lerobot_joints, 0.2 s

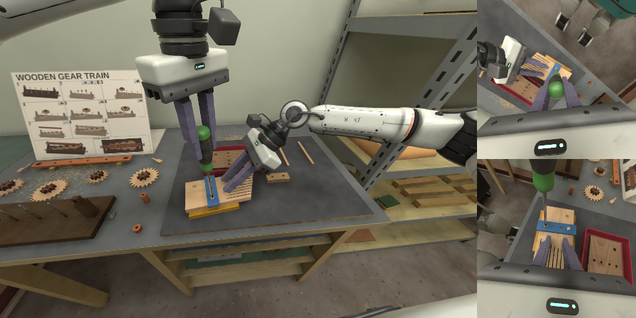R joints 93 48 -96 103 -61 54 -46, 460 -58 62, 0 65 -76, 100 1 0, 30. L joints 115 8 -83 78 113 -104 -66, 426 -9 225, 0 0 -100, -64 77 0, 31. Torso joints 306. Base. Camera 152 -19 424, 74 -17 -65, -23 -97 0
{"right_j1.pos": 92.9, "right_j2.pos": 48.2, "right_j3.pos": -96.1, "right_j4.pos": 103.0, "right_j5.pos": -61.0, "right_j6.pos": 54.0, "right_j7.pos": -46.0, "right_grip.pos": 23, "left_j1.pos": 114.8, "left_j2.pos": 7.8, "left_j3.pos": -83.4, "left_j4.pos": 77.6, "left_j5.pos": 112.8, "left_j6.pos": -104.2, "left_j7.pos": -66.0, "left_grip.pos": 24, "t1.pos": 306.2, "forward.pos": 0.0, "left.pos": 0.0, "turn_left.pos": 0.0}

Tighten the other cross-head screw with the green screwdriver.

{"right_j1.pos": 93.7, "right_j2.pos": 48.5, "right_j3.pos": -95.2, "right_j4.pos": 103.2, "right_j5.pos": -60.3, "right_j6.pos": 54.8, "right_j7.pos": -45.5, "right_grip.pos": 39, "left_j1.pos": 115.4, "left_j2.pos": 7.5, "left_j3.pos": -83.2, "left_j4.pos": 76.9, "left_j5.pos": 112.8, "left_j6.pos": -104.8, "left_j7.pos": -65.4, "left_grip.pos": 0, "t1.pos": 306.3, "forward.pos": 0.0, "left.pos": 0.0, "turn_left.pos": 0.0}
